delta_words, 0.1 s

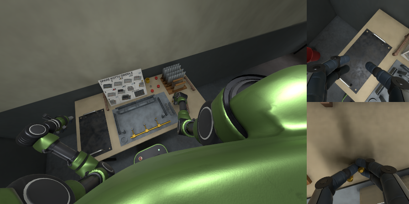R 238 985 536, 0 100 0, 13 0 -99, 0, tips 0 -7 143, 12 4 145, -12 11 146. L -555 647 186, -40 90 18, 53 7 85, 30, tips 0 24 146, 12 -23 147, -12 -23 147. Base. Camera 1003, 0 88 48, 100 0 0

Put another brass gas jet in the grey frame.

R left 1 up 13 near 1 ccw 2t500509496i500496498m500491497 L tipaway 0 open 1t500500500i500500499m500500499
